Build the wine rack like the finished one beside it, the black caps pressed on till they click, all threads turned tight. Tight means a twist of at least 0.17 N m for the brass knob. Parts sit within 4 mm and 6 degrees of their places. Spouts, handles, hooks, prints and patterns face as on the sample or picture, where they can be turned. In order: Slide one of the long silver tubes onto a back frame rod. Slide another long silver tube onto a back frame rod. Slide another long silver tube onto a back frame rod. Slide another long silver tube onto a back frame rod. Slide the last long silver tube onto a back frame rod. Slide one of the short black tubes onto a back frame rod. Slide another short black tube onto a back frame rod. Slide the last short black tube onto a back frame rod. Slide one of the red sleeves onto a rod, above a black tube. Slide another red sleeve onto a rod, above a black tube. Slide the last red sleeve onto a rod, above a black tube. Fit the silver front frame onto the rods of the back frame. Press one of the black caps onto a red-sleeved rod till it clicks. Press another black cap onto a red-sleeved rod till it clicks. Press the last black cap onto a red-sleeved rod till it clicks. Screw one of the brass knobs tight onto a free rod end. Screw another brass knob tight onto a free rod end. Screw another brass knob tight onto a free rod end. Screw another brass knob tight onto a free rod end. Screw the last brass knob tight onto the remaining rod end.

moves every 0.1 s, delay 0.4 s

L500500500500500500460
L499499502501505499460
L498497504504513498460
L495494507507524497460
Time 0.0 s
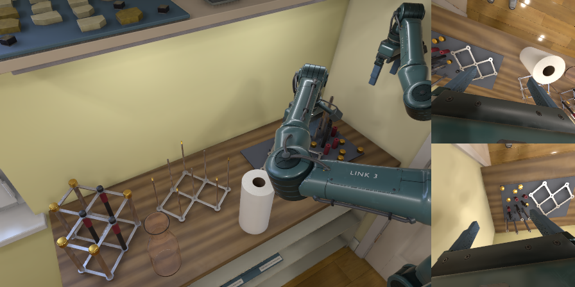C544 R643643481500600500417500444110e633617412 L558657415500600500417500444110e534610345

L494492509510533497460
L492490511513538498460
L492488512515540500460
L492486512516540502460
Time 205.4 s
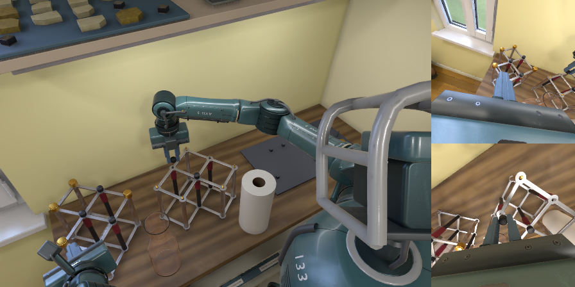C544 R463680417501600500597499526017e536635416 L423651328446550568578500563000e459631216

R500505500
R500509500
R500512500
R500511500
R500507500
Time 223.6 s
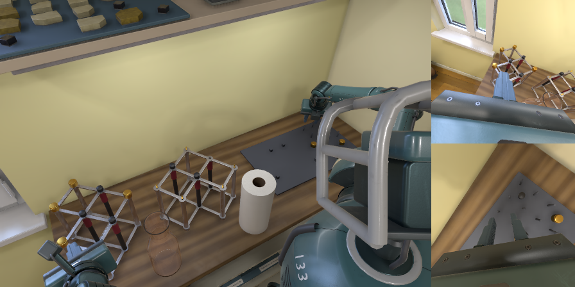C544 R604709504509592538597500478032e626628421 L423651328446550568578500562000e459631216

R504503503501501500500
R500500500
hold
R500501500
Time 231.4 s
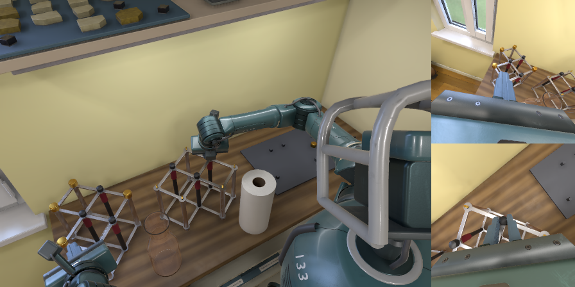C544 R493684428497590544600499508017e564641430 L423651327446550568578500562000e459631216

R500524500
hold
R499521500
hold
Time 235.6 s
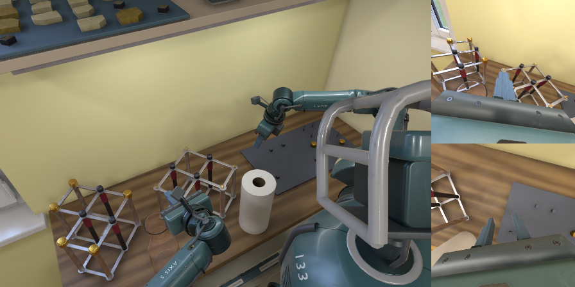C544 R543693453479597511547500588038e625628422 L470665374445537575581501559000e453650278

R550520526500472493500 L509556510
R550520527501472493500 L506558507500501500500e515524504
R549520527502472494500 L505555506e515522503
R549520527502471494500 L504546504e514519503
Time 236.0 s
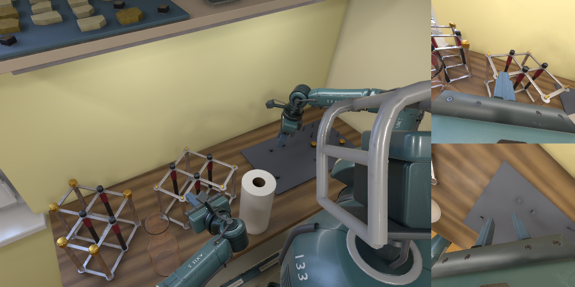C544 R561700461483599502514501599038e629627419 L479682383445534576581500559000e459660285

R548519526502472494500 L504533503500500500500e512514502
R540516522502477495500 L502518501e506507501
R529512516503483496500
R515506508502491498500
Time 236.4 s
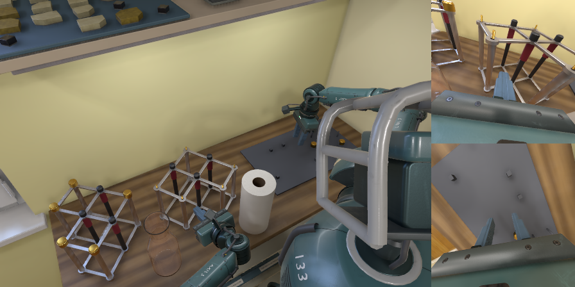C544 R582708472492600497475501597038e629627419 L482705386445533577582501558000e466671287

hold
R500500501 L499500500
hold
hold
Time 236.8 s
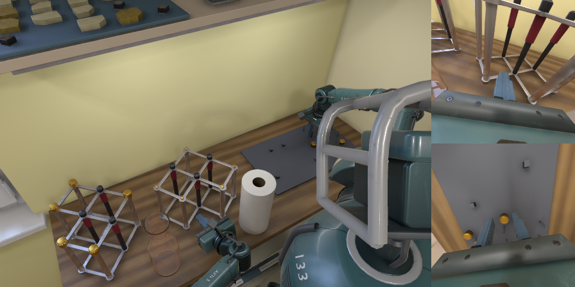C544 R600715480500600498443501582038e627628420 L483714387445533577582501558000e469674288

hold
hold
hold
L499500500
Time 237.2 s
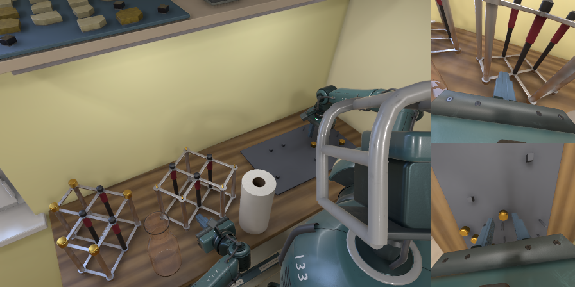C544 R600715481500600499443501582038e627628420 L483714387445533577582501558000e469674288

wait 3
R502504501 L496502506
R504510502 L492505512501500500500
R503516502 L488509519
R502519501501500499500 L487513520501501500500
R501517501 L490517515
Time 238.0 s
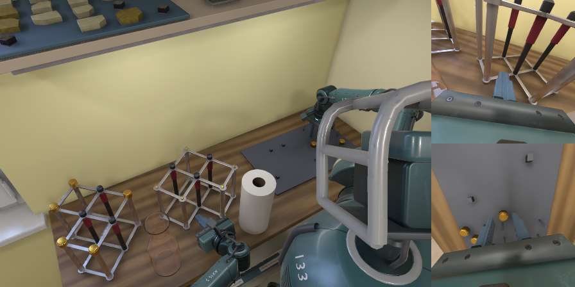C544 R600715481500600499443501582038e627628420 L482714387445533577582501558000e469674288

R500512500 L495520508
R499506500 L499517503
R500502500 L500512501
L500509499
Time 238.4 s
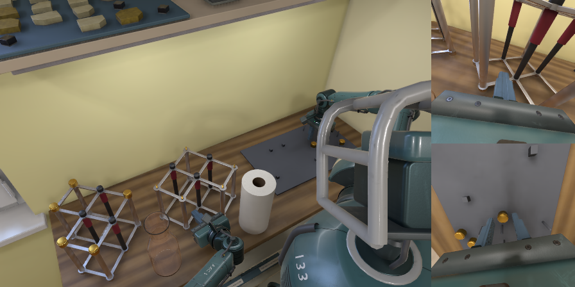C544 R601722482501600499443501582038e625630422 L478719395446532578582500557000e472675292

hold
hold
R500500500500500500479
hold
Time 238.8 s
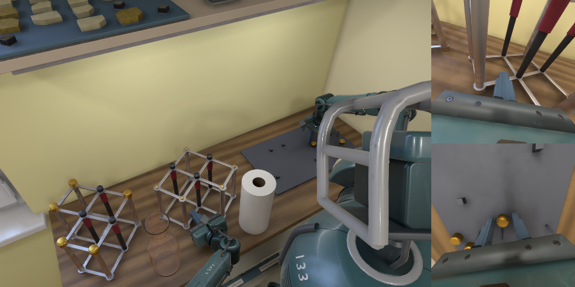C544 R601724482501600500443501582038e624631422 L477723397446530578582500557000e474677293

hold
hold
hold
hold
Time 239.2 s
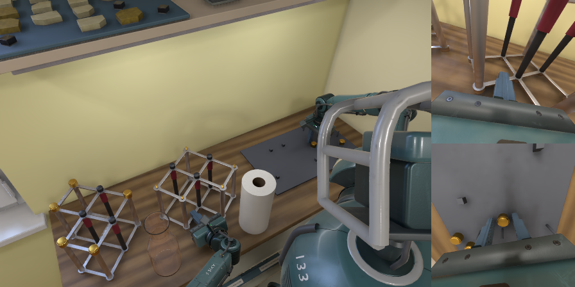C544 R602724481501600500443500582031e624631422 L477723397446529579582500557000e474677293

R499501501
R499501501500500500490
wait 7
R499502501
hold
hold
R498488500
R495475499499498500500
R483464495500493500500
R469464489500487500500
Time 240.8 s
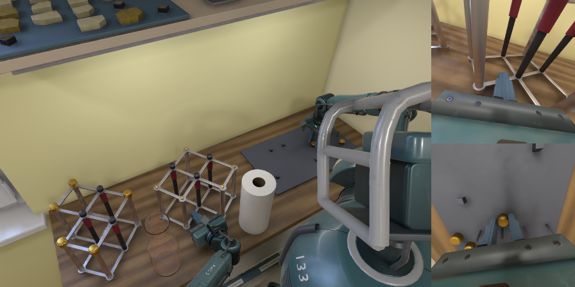C544 R601724482501600500443500582024e624631422 L477723397446529579582500557000e474677293

R458469485500482500500
R453477483500479500500
R449483482500478500500
R448486481499478500500
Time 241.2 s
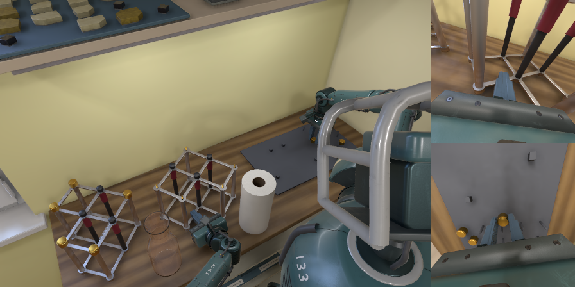C544 R597713480500600500437500578024e628627420 L477723397445529579582500557000e474677293

R449486481499478500500
R449486481500477500500
R449487481500477500500
R449487481500478500500
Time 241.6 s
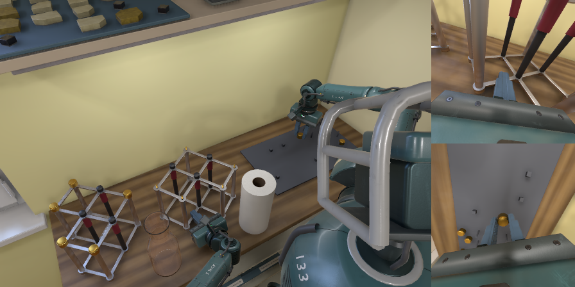C544 R577704474501600500417500556024e625629422 L477723397445529579582500557000e474677293

R448486481500478500500
R448486481500478500500e466505512
R449486481500478500500e464504510
R449486482500478500500e463504508
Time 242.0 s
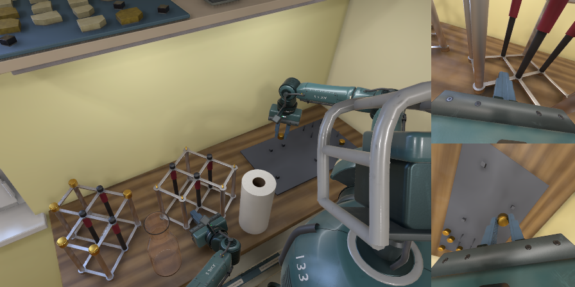C544 R559699467501600500405501530024e618632425 L477723397445529579582500557000e474677293

R450487481499478500500
R449487481500477500500
R449486481500477500500
R449486481500478500500
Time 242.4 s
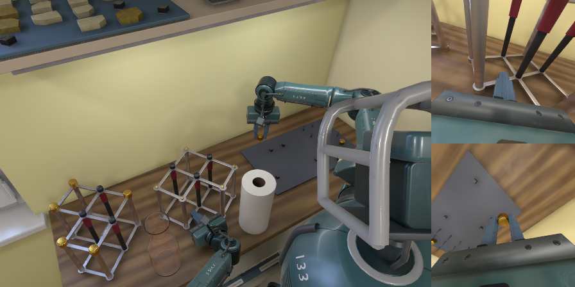C544 R535692459500600500400500495024e601635431 L477723397445529579582500557000e474677293

R449486481500478500500
R449487481500478500500
R449487482500478500500
R449487481500477500500
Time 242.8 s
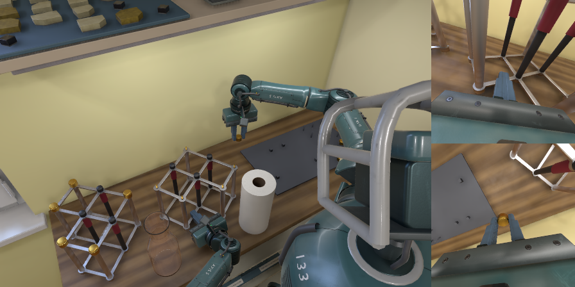C544 R516687453501600500406501467024e587637433 L477723397445529579582500557000e475677293

R449487481500477501500
R451489482500479500500
R462497486500484500500
R475506491501489500500
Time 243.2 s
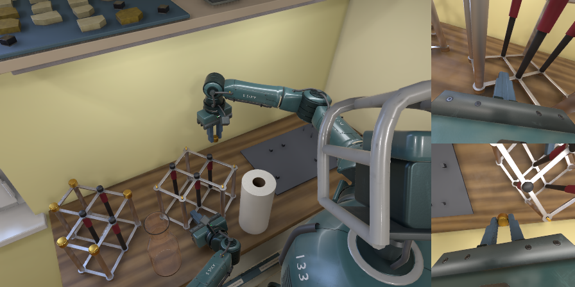C544 R492681445501600500424500435024e561635430 L477723397445529579582500557000e475677293

R489508497
hold
hold
R500501501499500500500
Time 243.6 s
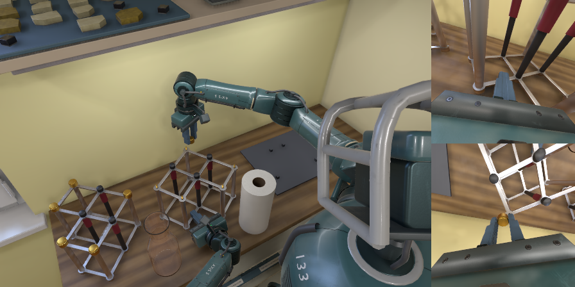C544 R475677439501600499442500418024e547632423 L477723397445529579582500557000e475677293

hold
hold
R499505501
R499509501501499500500
